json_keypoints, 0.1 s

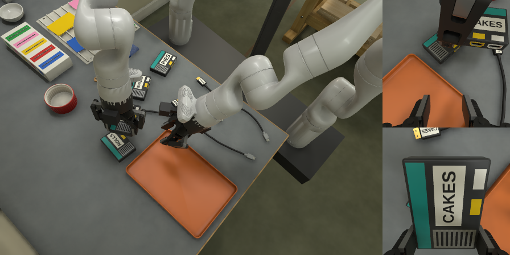R 568 -38 112, 13 9 -99, -57 82 0, 64. L 484 60 112, 41 -41 -82, -71 -70 -1, 39. Camera 700 289 785, -37 -26 -89, -71 70 9
{"right": {"points": [552.2, -49.1, 230.2, 592.5, -72.3, 111.8, 544.1, -3.3, 111.8]}, "left": {"points": [435.1, 109.1, 209.9, 463.3, 39.6, 111.7, 505.4, 81.0, 112.3]}}

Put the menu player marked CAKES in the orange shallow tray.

{"right": {"points": [545.4, 2.1, 222.1, 582.7, -19.2, 104.0, 543.6, 44.4, 103.8]}, "left": {"points": [445.7, 157.8, 223.2, 471.6, 89.5, 123.6, 513.8, 130.7, 123.8]}}
